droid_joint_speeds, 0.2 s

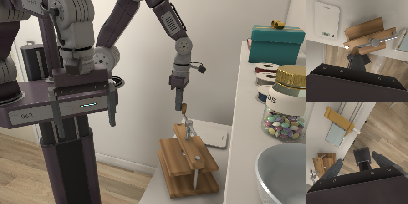R joints -31 37 63 0 80 31, 448 48 426, 0 0 -100, 0 -100 0, 110. L joints 61 23 124 1 34 -17, 210 449 285, 0 -2 -100, 71 -71 2, 0. Torso joints 872. Camera 951 -6 716, -82 37 -43, 41 91 0

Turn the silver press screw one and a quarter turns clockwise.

[0.00, 0.00, 0.01, 0.00, 0.00, 0.00, 0.00, 0.12, 0.41, -0.76, 0.08, 0.22, -0.18, 1.00, 0.000]
